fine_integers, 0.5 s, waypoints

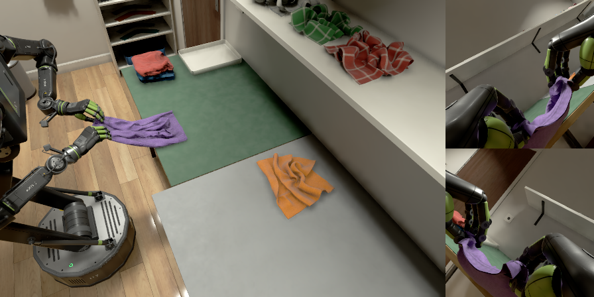R 315 -49 916, 65 38 -65, 56 32 76, 1, tips 17 41 123, 22 57 125, 4 57 125, -13 52 122, -28 53 109. L 314 56 911, 65 -38 -66, -57 33 -75, 0, tips 16 -40 123, 20 -56 125, 4 -55 125, -12 -49 122, -28 -51 109. Base. Camera 398 -1005 1803, 28 59 -76, 90 -43 0
31517,-4910,91603,12635,21936,10117,105,1698,4103,12265,2203,5740,12545,366,5677,12459,-1264,5155,12163,-2767,5344,10938,31353,5557,91111,-12614,22040,-9978,28,1566,-4041,12267,1997,-5643,12532,428,-5495,12523,-1239,-4895,12162,-2792,-5093,10950,0,0,0

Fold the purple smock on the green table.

35272,-5185,97226,13198,22749,8924,0,1815,6042,11415,2042,4295,11943,442,5122,12191,-1264,5184,12161,-2765,5341,10939,35160,5454,96665,-13142,22906,-8864,0,1797,-6072,11354,1969,-4162,11936,461,-4814,12210,-1240,-4888,12163,-2786,-5089,10951,-10,0,-1
